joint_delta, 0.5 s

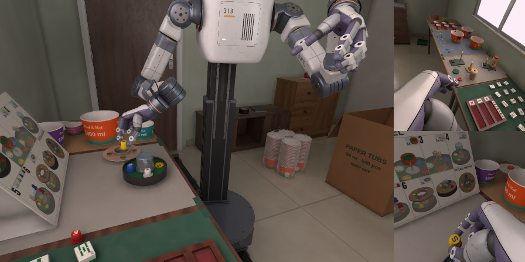R joints -8 28 -12 118 -24 -113 142, 386 -420 894, 47 -30 -83, -55 -83 0, 7, tips 15 30 124, 16 61 125, 7 44 66, -10 41 59, -22 40 53. L joints 46 13 -25 105 35 -83 69, 625 17 1184, 11 -73 -67, -98 -19 5, 96, tips 15 12 123, 21 -106 124, 4 -106 125, -13 -107 122, -28 -104 102. Torso joints 800. Base. Camera 1078 -285 1200, -92 13 -36, 13 99 3

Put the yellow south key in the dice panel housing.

R490220498463209489460493t500505499i500495499m500500500r500500501l500499501 L500499499500499501500500 B500500500
